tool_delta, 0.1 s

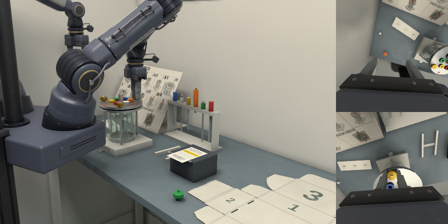R -129 331 1410, 0 100 0, 50 0 -87, 25. L -399 218 1569, 0 100 0, 80 0 -60, 82. Base. Camera 1290, 0 27 96, 100 0 0

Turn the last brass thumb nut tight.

R500501500500500556475 L500500500 B500500500
